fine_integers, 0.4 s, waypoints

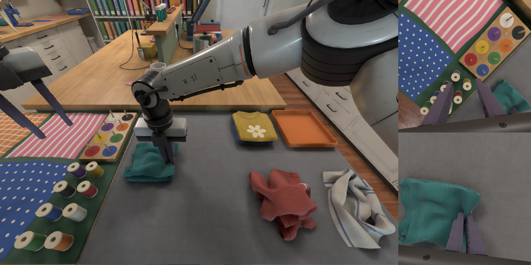R 430 97 840, -1 -1 -100, -3 -100 1, 6. L 423 367 1001, 0 0 -100, 77 -64 0, 49. Base. Head 0 46. Camera 150 -1 1258, 70 0 -72, 0 -100 0
42988,9670,84006,31328,-421,-112,636,42264,36745,100083,28430,13362,73,4917,0,0,0,-9,7983

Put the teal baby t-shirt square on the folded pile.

43102,10209,94903,31477,341,360,655,42313,36764,100017,28429,13361,62,4917,13,0,0,-9,8002
